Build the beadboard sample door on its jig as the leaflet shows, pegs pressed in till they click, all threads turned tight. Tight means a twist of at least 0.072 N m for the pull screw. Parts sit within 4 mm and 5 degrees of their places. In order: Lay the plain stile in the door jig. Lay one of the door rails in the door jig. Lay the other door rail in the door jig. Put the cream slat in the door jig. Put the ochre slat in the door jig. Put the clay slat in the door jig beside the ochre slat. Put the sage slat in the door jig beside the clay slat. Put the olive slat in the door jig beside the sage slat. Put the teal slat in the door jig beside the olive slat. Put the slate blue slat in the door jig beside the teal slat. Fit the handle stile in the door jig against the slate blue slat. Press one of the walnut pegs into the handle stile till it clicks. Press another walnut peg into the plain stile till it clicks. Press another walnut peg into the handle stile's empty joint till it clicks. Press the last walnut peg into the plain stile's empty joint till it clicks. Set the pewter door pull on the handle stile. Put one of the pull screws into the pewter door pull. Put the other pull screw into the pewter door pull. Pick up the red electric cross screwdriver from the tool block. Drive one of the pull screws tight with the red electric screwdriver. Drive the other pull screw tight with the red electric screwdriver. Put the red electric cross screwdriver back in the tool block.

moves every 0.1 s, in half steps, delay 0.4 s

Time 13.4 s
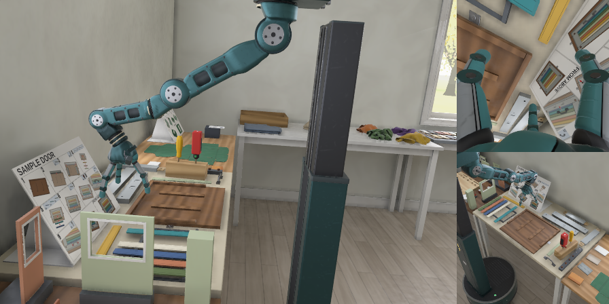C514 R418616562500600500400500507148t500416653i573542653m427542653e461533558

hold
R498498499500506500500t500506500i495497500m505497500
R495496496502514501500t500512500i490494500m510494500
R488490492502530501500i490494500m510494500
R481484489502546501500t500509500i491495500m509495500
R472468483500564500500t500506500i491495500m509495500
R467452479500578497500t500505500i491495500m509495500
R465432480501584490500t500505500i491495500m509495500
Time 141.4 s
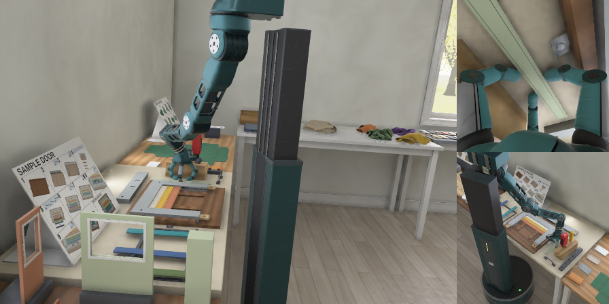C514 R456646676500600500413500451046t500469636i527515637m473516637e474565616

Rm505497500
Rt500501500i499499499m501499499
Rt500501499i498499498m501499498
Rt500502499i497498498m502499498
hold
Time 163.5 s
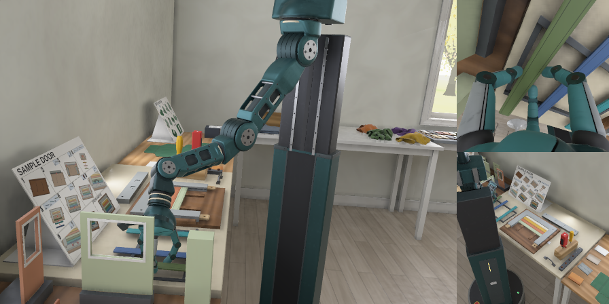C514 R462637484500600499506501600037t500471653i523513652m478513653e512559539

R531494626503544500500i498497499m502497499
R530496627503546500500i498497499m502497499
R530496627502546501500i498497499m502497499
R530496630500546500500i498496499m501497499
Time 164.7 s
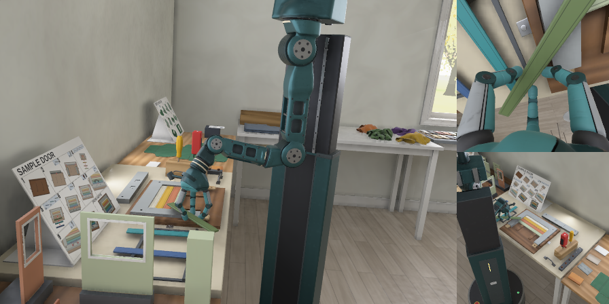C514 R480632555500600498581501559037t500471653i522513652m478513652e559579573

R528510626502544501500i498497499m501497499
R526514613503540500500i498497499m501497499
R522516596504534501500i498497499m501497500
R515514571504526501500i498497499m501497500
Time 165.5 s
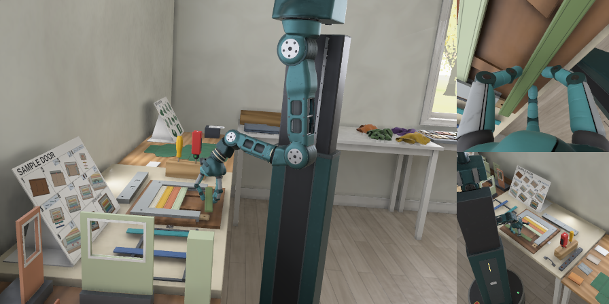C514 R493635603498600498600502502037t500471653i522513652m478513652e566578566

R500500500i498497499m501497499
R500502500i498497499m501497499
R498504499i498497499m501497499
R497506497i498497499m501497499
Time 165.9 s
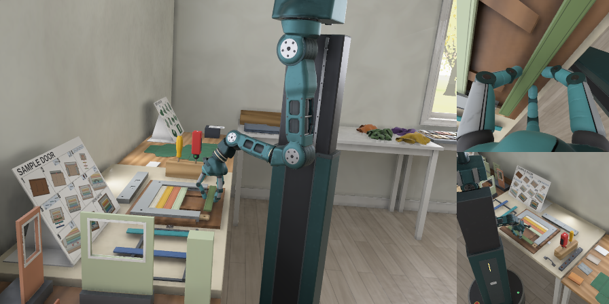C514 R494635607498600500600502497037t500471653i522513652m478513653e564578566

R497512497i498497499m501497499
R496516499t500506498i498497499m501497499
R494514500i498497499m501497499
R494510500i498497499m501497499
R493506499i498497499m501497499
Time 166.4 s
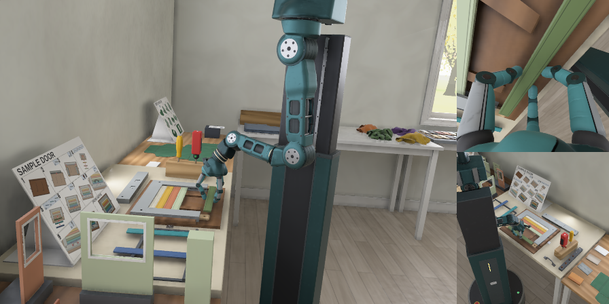C514 R493636607498600500600502497037t500471653i522513652m478513652e564578566

R492504501i498497499m502497499
R492502501i498497499m502497499
R490502499i499497499m502497499
R484502500i499497499m501497499
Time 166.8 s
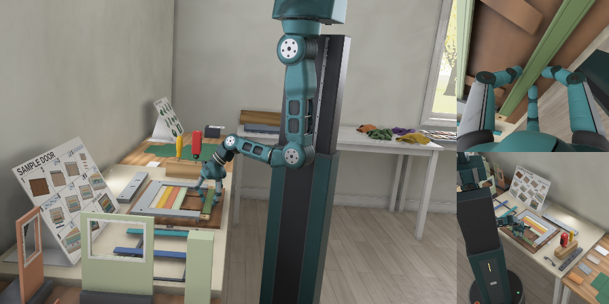C514 R492639607498600500600502497037t500471653i522513652m478513652e564578566

R479500500i498497499m501497499
R473500500i498497500m501497500
R470500501i498497500m502497500
R470500501i498497500m502497500
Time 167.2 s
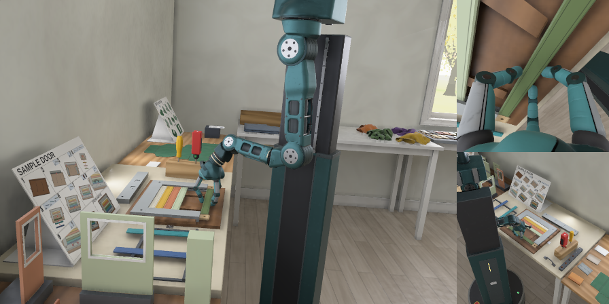C514 R491639607498600500600502497037t500471653i522513652m478513652e563578568

R472502499t500504499i499497499m501498499
R473502500t500501500i500499500m500499500
R473502500t500499500i501500500m499500500
R476500500t500499500i501501500m499501500
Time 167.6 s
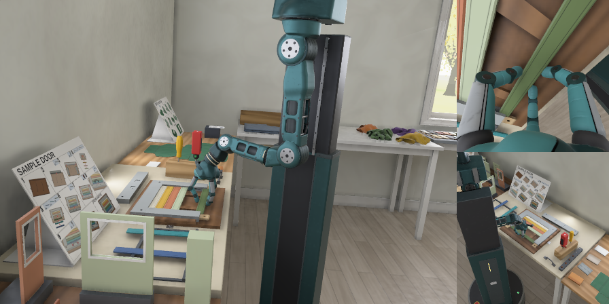C514 R486639607498600500600502497037t500471653i522513652m478513652e560579570

R477500501500500503500t500498500i502501500m498501500
R486500501501500511500t500498500i503502500m497502500
R494498500500500518500t500497500i503502500m496502500
R503496500502500525500t500499500i503502500
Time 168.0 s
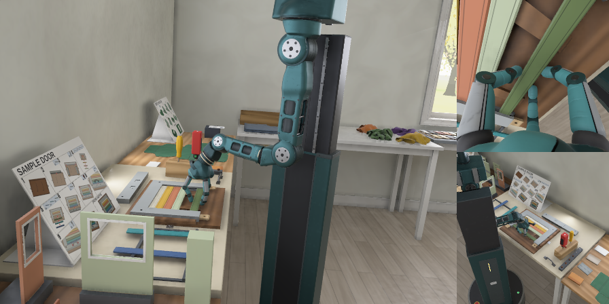C514 R480639607498600500600502497038t500470653i523513652m478513652e555579573

R504496498502500528500i503502500m497502500
R496496499502500525500i502501500
R483496501500502518500
R477498501499502510500
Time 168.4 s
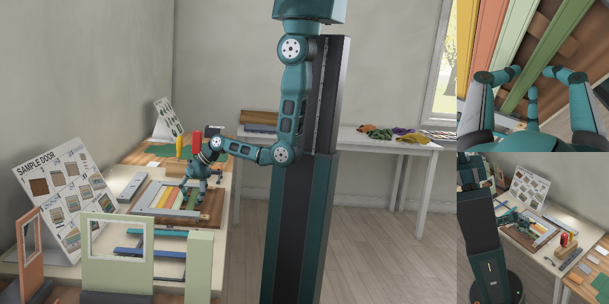C514 R477639607492600500600508497044t500467653i525514652m475514652e556579573

R476500500
R482500500
R489500501
R494500500
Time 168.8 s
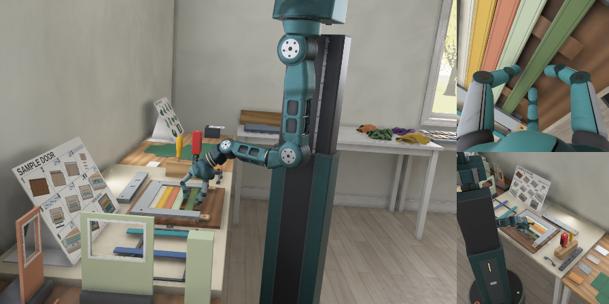C514 R475638607475597501597525497048t500467653i528516652m472516652e561579569

hold
hold
hold
R503494500500500497500
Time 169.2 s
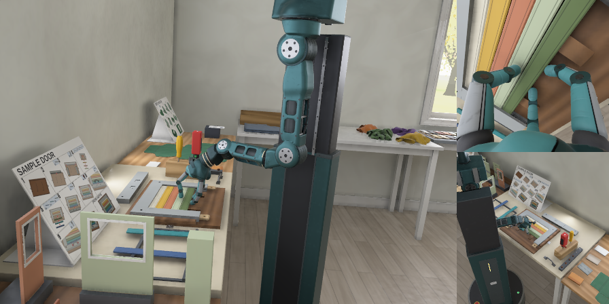C514 R471638607473596501596527496048t500467653i528516652m472516652e559579571

R503486497500498494500
R499478483504488490500
R496474465506476484500
R492474437507458480500
R486478410507442477500i501501500m499501500
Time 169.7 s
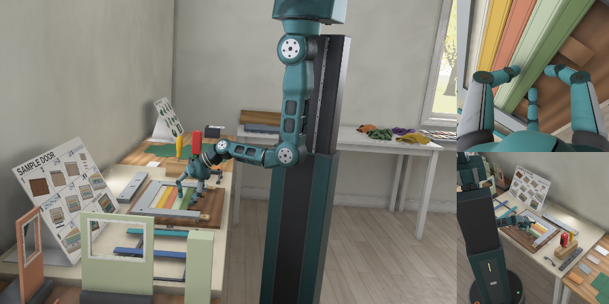C514 R471638607474597501596526496048t500467653i528516652m472516652e559579571

R483486386507426480500
R479492372506416484500
R481500367504412490500
R483504365502412491500
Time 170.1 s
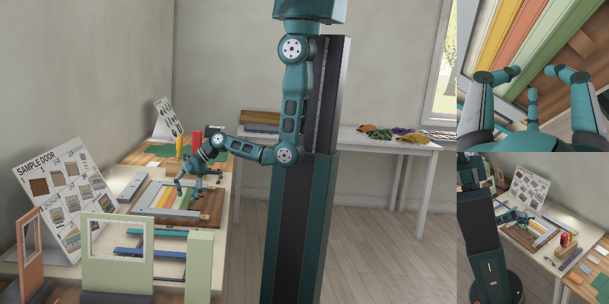C514 R471633600484599501598516513048t500467653i528516652m472516652e556579572

R485510365501410493500
R486512368500412494500
R488516380497422497500
R490516396497434497500
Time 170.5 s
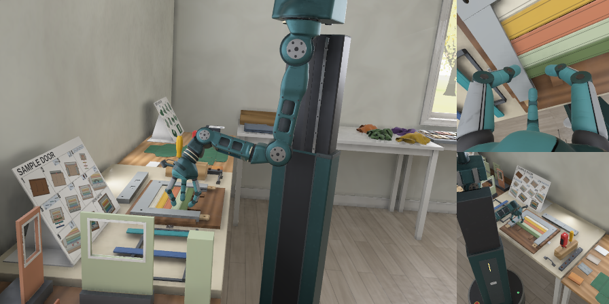C514 R467631576496600501576503564050t500467653i529517652m471517652e548579574

R495512424497452497500
R497506452498468499500
R499504477497484500500
hold
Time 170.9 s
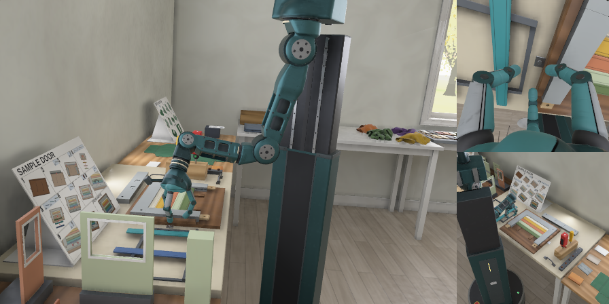C514 R464634549499600502526499597050t500467653i529517652m471517652e535576571

R500500500
hold
hold
R500504500
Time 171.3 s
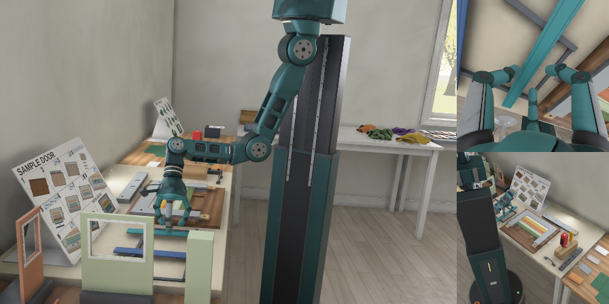C514 R463635538500600501500499600050t500467653i529517652m471517652e528574568

R500508500
R500514500
R500518500
R500518500
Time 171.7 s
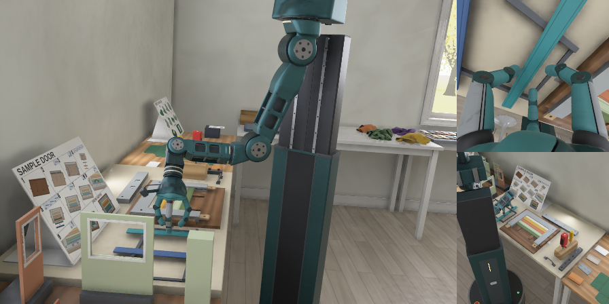C514 R463635538500600500500500600050t500467653i529517652m471517652e528574568

R498516499
R498512499
R500508500
hold
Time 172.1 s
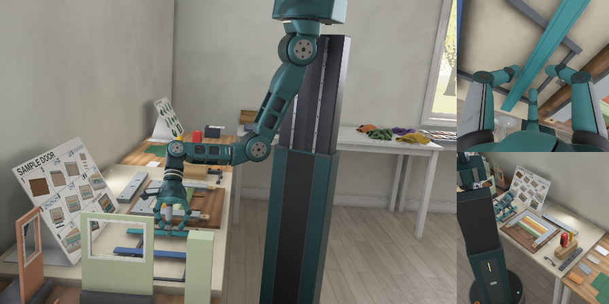C514 R463639538500600500501500600050t500467653i529517652m471517652e528574568

hold
Rt500504499i498499500m502499500
Rt500506499i496498500m504498500
hold
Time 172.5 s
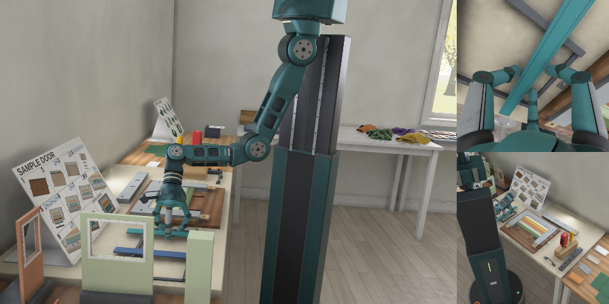C514 R463641538500600500500500600050t500467653i529517652m471517652e527574568

Rt500505500i496498500m504498500
Rt500499500i496498500m500500501
Rt500502499i497498499m503498499
Rt500503498i496498498m504498498
Rt500506499i497498499m505497498
Rt500505499i498499499m503498499
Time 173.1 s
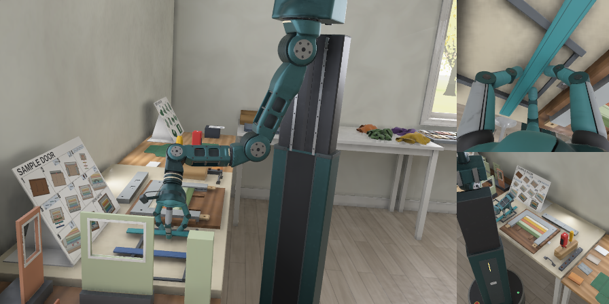C514 R463641538500600500501500600042t500472653i526515653m474515653e527574568

Rt500504499
hold
hold
R498496499
R500492500
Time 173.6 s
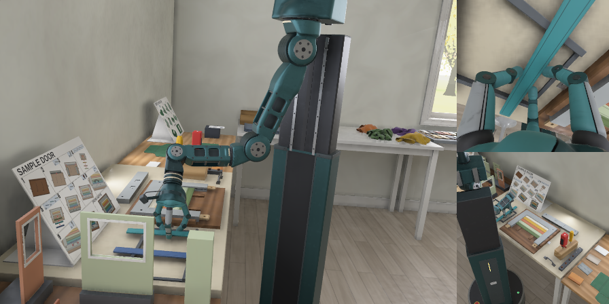C514 R463641538500600500501500600039t500472653i524514652m476514652e527574568

R502482504500504500500i499498500m501498500
R504476511500508500500i499498500m501498500
R510470528500518500500i499498500m501497500
R519468548500530500500i499497499m501497499
R527472572500544500500i499497499m501497499
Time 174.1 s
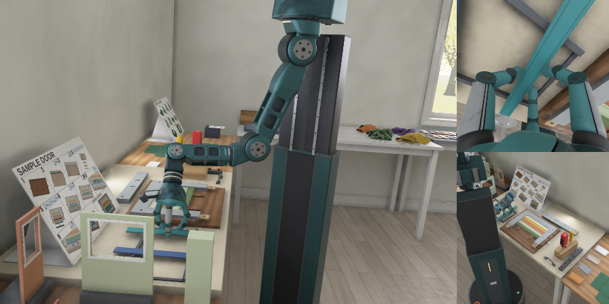C514 R463640538500600500501500600039t500471652i524514652m476514652e527574568

R534478588500556500500t500505499i499497499m501497499
R539486598500564500500i499497500m501497500
R541490602501568498500i499497500m501497500
R541496605501568498500i499497499m501497499
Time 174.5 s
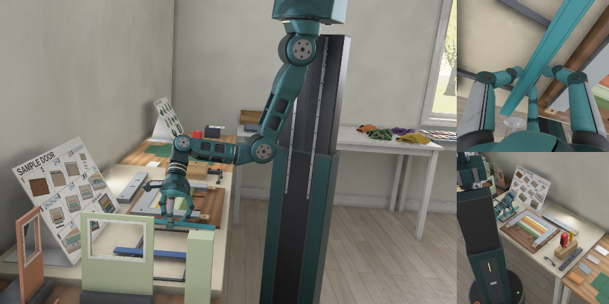C514 R465633545499600500517500599039t500471652i524514652m476514652e533576570

R544500605501568498500i499497499m501497499
R545504603501568498500i499497499m501497499
R545508603503570500500i500497499m501497499
R545512603502568501500i499497499m501497499
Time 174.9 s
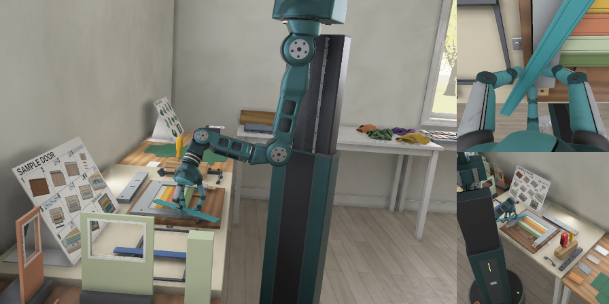C514 R474630565500600499559501581039t500472653i524514652m476514653e548579573

R545514600502566501500i499497499m501497499
R541516589503560500500i499497499m501497499
R536516574503552500500i499497500m501497500
R526514555503538500500i500497500m501497500
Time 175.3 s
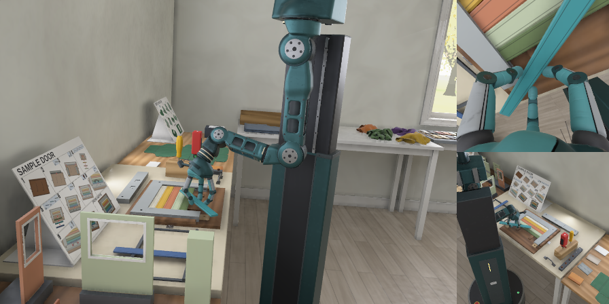C514 R483631586500600499590501543039t500472653i524514652m476514652e560579571

R518510537503524500500i500497500m501497500
R508506518i499497499m501497499
Ri499497499m501497499
Ri499497499m501497499
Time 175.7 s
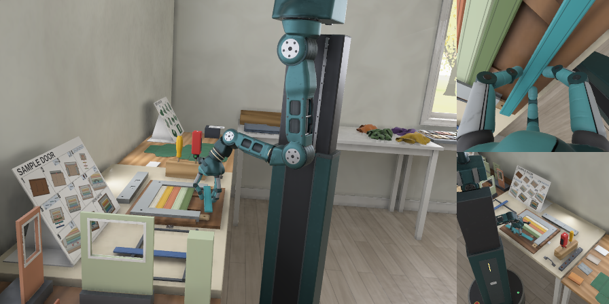C514 R492634603499600499600501503039t500472653i524514652m476514652e564578567

Ri499497499m501497499
Ri499497499m501497499
R497502500i499497499m501497499
R497506500502502501500i500497499m501497499
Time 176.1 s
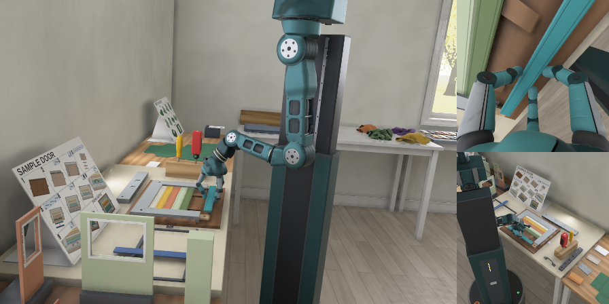C514 R494635607499600500600501496039t500472653i524514652m476514652e564578566

R496512499i500497500m501497500
R497516497499500502500i500497500m501497500
R494514500i499497500m501497500
R494510500i499497499m501497499
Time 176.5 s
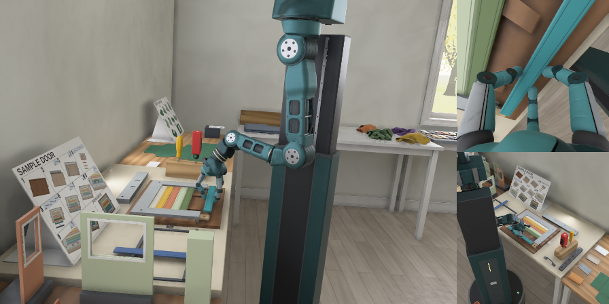C514 R493636607499600500600501496039t500472653i524514652m476514652e564578566

R492506501i499497499m501497499
R492502501i499497499m501497499
R492500501i499497500m501497499
R490500499i499497500m501497499
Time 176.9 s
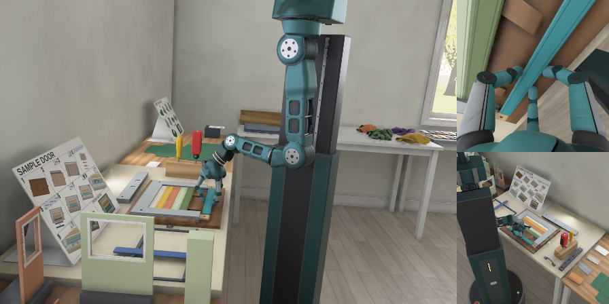C514 R492639607498600500600502496040t500472653i524514652m476514653e564578566

R487500499i499497499m501497499
R482500500i499497499m501497499
R475500502i499497499m501497499
R472500502i500497500m501497500
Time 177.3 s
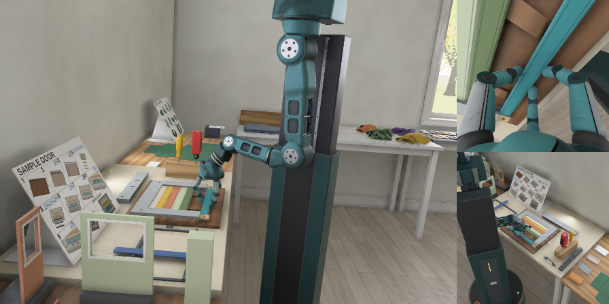C514 R490639607498600500600502496039t500472653i524514652m476514652e563578567

R476500500i500497500m501497500
R484500500t500503499i500498500m501498500
Rt500501500i500499500m500499500
R497500500t500499500m500500499
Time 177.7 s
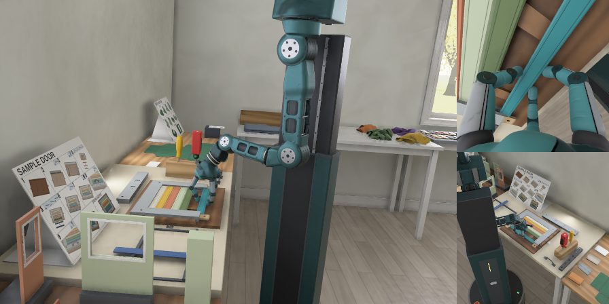C514 R486639607498600500600502496039t500472653i524514652m476514652e561579569

Rt500499500i501501500m499501500
Rt500498500i502501500m498501500
Rt500498500i503502500m497502500
Rt500498500
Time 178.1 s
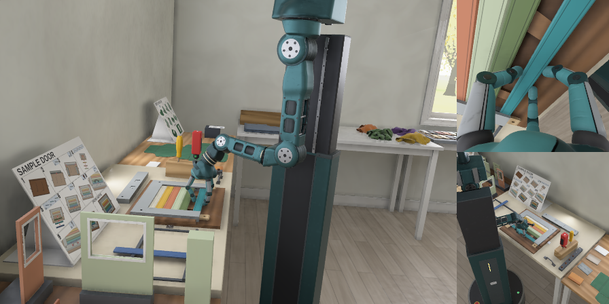C514 R483639607498600500600502496040t500471653i524514652m476514652e558579571

Rt500498500
Rt500499499
hold
R500498500500500503500
R503498500501500511500i501500500
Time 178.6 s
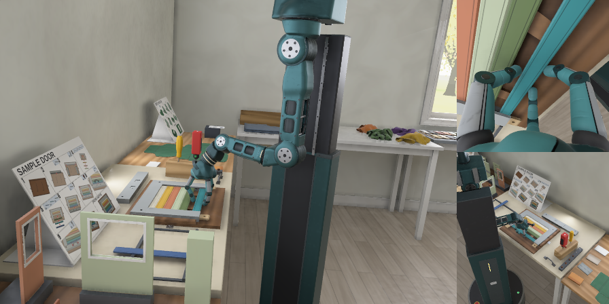C514 R483639607498600500600502496046t500468653i527516652m473516652e558579571

R506496500500500518500
R510496498500500524500
R506496500502500528500
R496498499502500525500
R483498501501500517500
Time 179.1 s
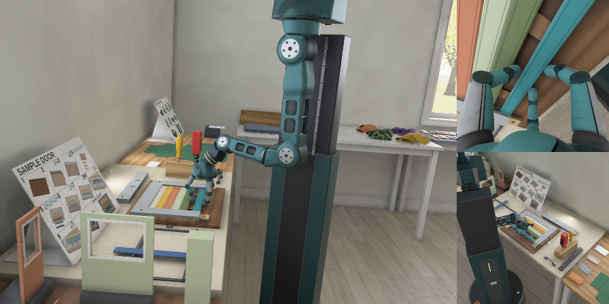C514 R483639607493600500600507496048t500467652i527516652m472516652e559579570

R477498501501500508500
R475498502
R482500500
R489500501
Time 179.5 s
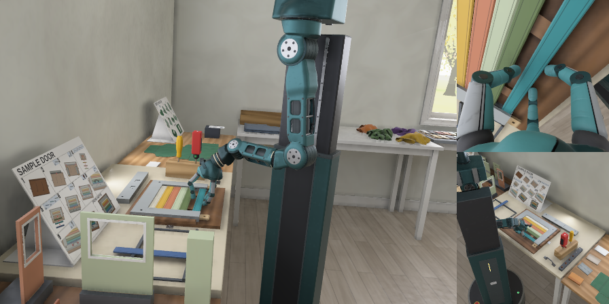C514 R483638607475597501597525496048t500467652i528516652m472516652e565578565

hold
hold
hold
R501496498500500497500
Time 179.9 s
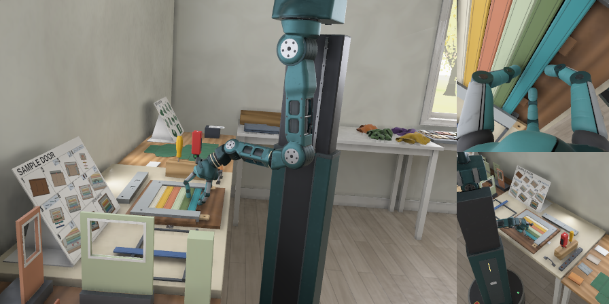C514 R479638607473596502596527496048t500467652i528516652m472516652e564578567

R501490496500498494500
R499482486501494490500
R498478469502486486500
R491478444505474483500
R485480420506464481500t500499500i501501500m499501500
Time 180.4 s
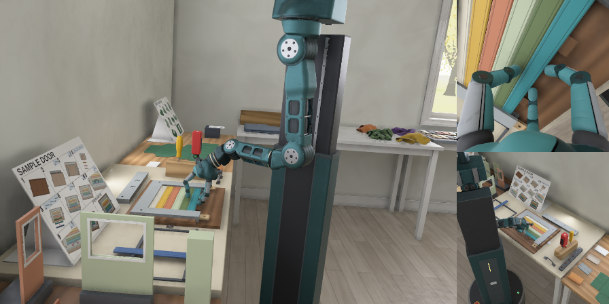C514 R478638607474596501596526496048t500467652i528516652m472516652e564578567

R478486398505456483500
R475492383505450486500
R473496376502446489500
R475498374501444490500
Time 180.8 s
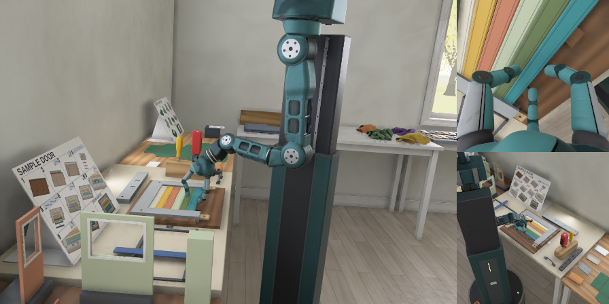C514 R478634601483598501598517506048t500467652i528516652m472516652e563578569

R476500375501444493500
R477502374500444494500
R480504374498444496500
R480506374498446496500
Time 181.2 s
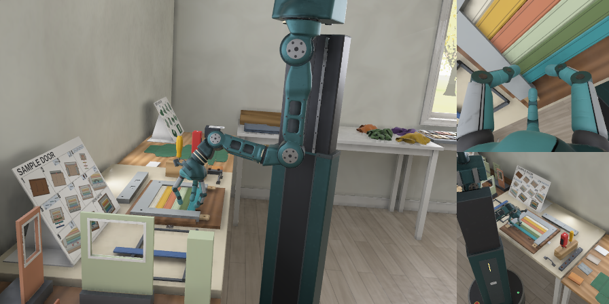C514 R473632578493600501591506540050t500466652i529517652m471517652e558579572

R480506374500446497500
R480508374498446499500
R483510374497446497500
R485510378497448497500
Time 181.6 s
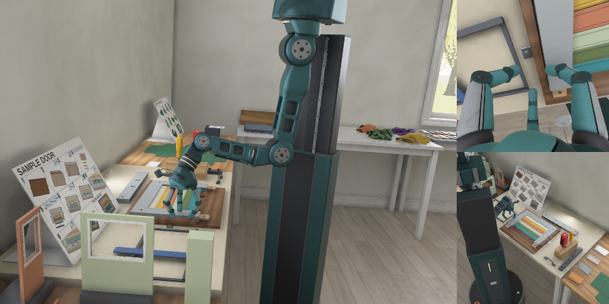C514 R468632552498600501569501573050t500466652i529517652m471517652e547578572

R487508390498454499500
R490508409497462500500
R491506434497472500500
R494504458497482500500
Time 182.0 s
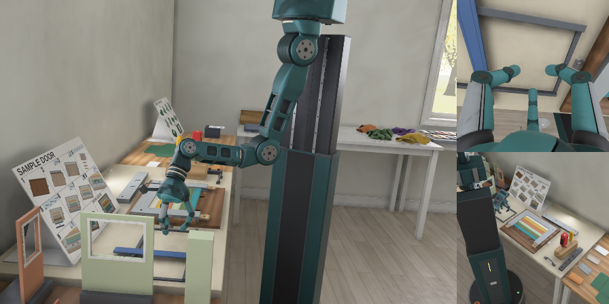C514 R464634526500600501536499593050t500466652i529517652m471517652e533576565

R499500480
R500500494
R500500500500500500500
hold
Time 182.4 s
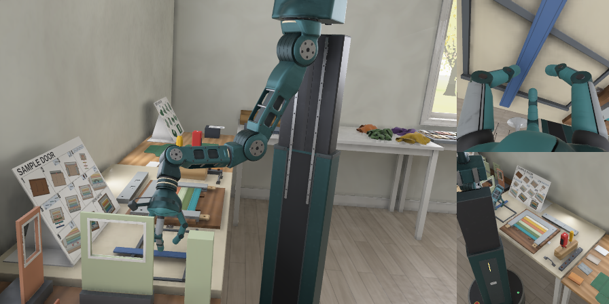C514 R462635507500600501509499600050t500466652i529517652m471517652e521570555

hold
R499504502
R500508503
R502514501
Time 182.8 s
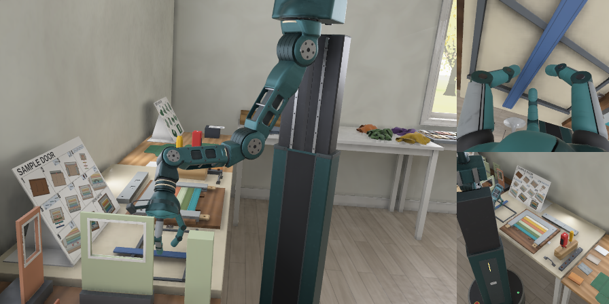C514 R462636504500600500505500600050t500466652i529517652m471517652e520569553

R502518501
R500518500
R500516500
R500512500
